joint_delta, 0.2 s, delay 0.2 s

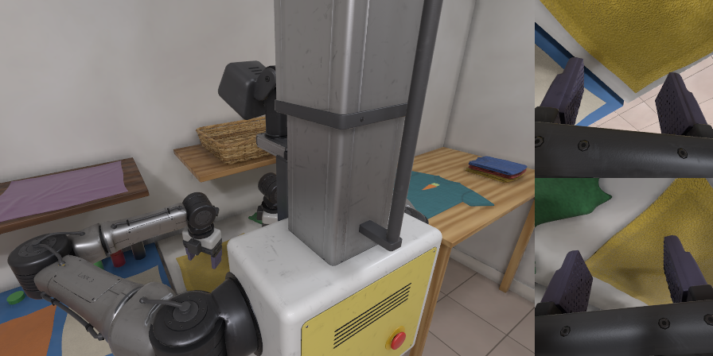R joints 87 38 -85 130 82 -94 39, 401 -114 118, 14 0 -99, -78 62 -11, 69. L joints 90 38 -88 129 83 -91 39, 402 114 119, 14 0 -99, -79 -61 -11, 70. Torso joints 382. Base. Camera -270 270 664, 79 -45 -41, -51 -86 -4

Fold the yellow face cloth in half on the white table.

R500503500501500500498500 L500497500499500500502500 B500536499
